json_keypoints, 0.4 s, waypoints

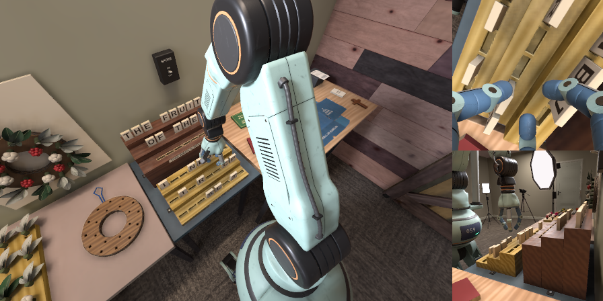R 392 -65 151, 1 1 -100, 100 0 1, 34, tips 0 -25 146, 22 12 147, -21 12 146. Base. Camera 29 164 790, 46 -37 -80, -63 -78 0
{"arm": {"points": [390.3, -65.8, 270.9, 364.8, -65.0, 150.5, 418.6, -65.0, 151.2], "thumb": [0.0, -25.2, 146.1], "index": [21.7, 12.3, 146.6], "middle": [-21.3, 12.1, 146.3]}, "base": [0.0, 0.0, 0.000]}

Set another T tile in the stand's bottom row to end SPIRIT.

{"arm": {"points": [320.5, -113.6, 215.1, 295.0, -114.1, 94.9, 348.7, -114.2, 95.4], "thumb": [0.0, -25.3, 146.1], "index": [21.7, 12.2, 146.2], "middle": [-21.5, 12.1, 146.3]}, "base": [0.0, 0.1, 0.000]}
